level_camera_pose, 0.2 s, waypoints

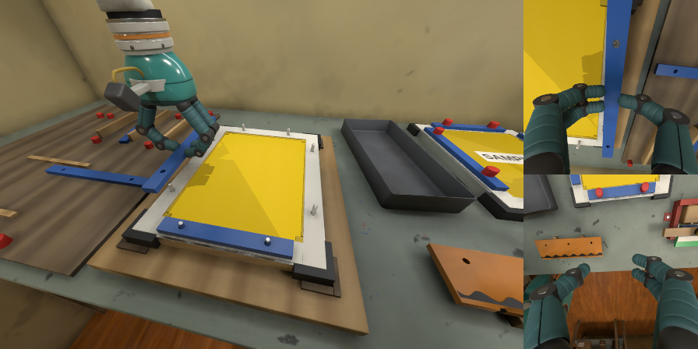R 464 44 52, 0 100 0, 98 0 -19, 60, tips 0 -39 145, 12 38 146, -12 38 146. L -133 174 256, 2 100 1, -99 2 14, 14, tips 0 17 129, 12 -14 130, -12 -14 130. Base. Head 12 41. Camera 247, 0 66 75, 100 0 0
R616511263500600500598500481060t500500500i500500500m500500500 L467544314502600501401502514014t500500500i500500500m500500500 B500500500 E500500

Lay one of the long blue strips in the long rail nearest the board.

L468544314502600501401502517000t500484490i500514492m500513492
